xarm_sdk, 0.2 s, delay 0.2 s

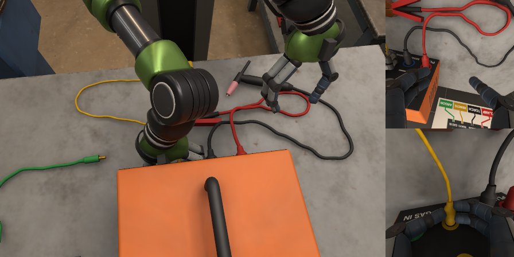R 501 -54 57, 20 25 -95, -6 97 24, 10, tips 0 -13 128, 12 13 130, -12 14 130. L 420 174 175, 42 -6 -90, -8 99 -10, 70, tips 0 44 145, 12 -43 145, -12 -43 145. Base. Camera 642 -65 617, -39 8 -92, 14 99 3
right.set_servo_cartesian([501.3, -54.1, 57.4, 165.7, 12.2, -179.5])
right.set_gripper_position(64)
right.move_thumb(0.0, -13.1, 128.4)
right.move_index(11.5, 13.3, 130.2)
right.move_middle(-11.5, 13.9, 130.1)
left.set_servo_cartesian([420.2, 174.1, 174.5, -173.7, 24.6, -172.9])
left.set_gripper_position(469)
left.move_thumb(0.0, 43.7, 144.5)
left.move_index(11.5, -42.8, 145.4)
left.move_middle(-11.5, -43.0, 145.2)
base.move(0.0, 0.0, 0.0)

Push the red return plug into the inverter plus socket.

right.set_servo_cartesian([497.9, -53.6, 58.9, 165.6, 12.7, -179.9])
right.set_gripper_position(0)
right.move_thumb(0.0, 3.9, 115.4)
right.move_index(11.5, -1.8, 122.2)
right.move_middle(-11.5, -1.2, 122.1)
left.set_servo_cartesian([422.6, 173.7, 173.6, -173.7, 24.5, -172.9])
left.set_gripper_position(472)
left.move_thumb(0.0, 44.4, 145.0)
left.move_index(11.5, -42.9, 145.6)
left.move_middle(-11.5, -43.1, 145.4)
base.move(0.2, 0.0, 0.0)
